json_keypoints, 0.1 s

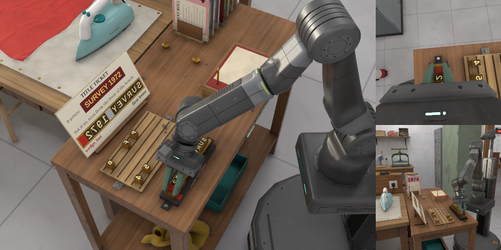R 574 135 56, 26 44 -86, 86 -51 0, 20. Base. Camera 533 726 1124, -1 -60 -80, -100 2 -1
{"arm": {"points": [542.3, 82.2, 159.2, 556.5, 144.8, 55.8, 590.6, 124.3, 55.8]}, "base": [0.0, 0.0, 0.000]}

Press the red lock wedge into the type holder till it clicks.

{"arm": {"points": [542.6, 82.4, 161.4, 560.7, 141.7, 57.6, 586.3, 126.3, 57.5]}, "base": [0.0, 0.1, 0.000]}
